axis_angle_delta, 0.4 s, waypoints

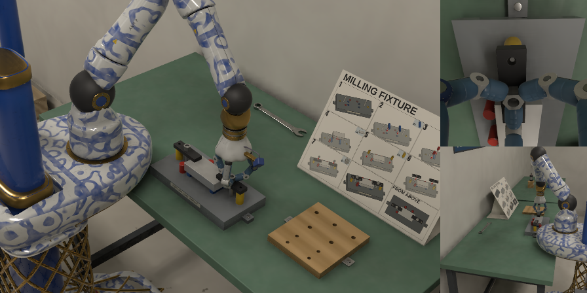R 262 -303 81, 0 0 -100, -86 51 0, 13, tips 0 -15 131, 12 7 131, -12 7 131. Base. Camera -701 -1255 1196, 56 58 -60, 74 -67 4

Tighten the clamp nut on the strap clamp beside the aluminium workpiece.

position: 0.0 0.0 0.0; rotation: 0.00 0.00 1.00 19.7; gripper: 1.7; thumb: 0.0 -0.3 0.0; index: 0.2 0.1 0.0; middle: -0.2 0.1 0.0
base: 0.0 0.0 0.0
